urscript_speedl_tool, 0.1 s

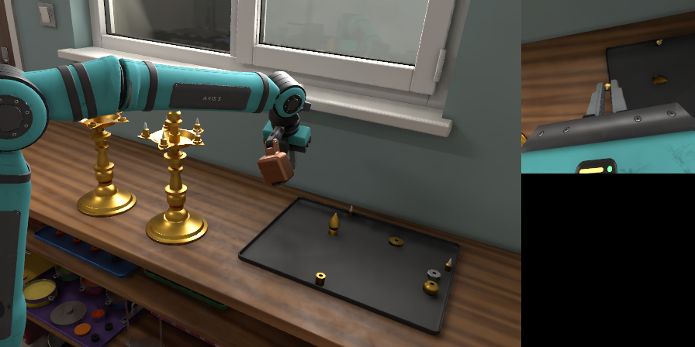R 103 454 1048, 17 91 37, 91 0 -41, 13. Base. Camera 622, 2 42 91, 100 -6 0

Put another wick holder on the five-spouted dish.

speedl(in_tool([-0.011, -0.162, -0.180, 0.07, -0.01, -0.20]), a=5)
rq_move(255)
set_base([0.000, 0.000, 0.00])
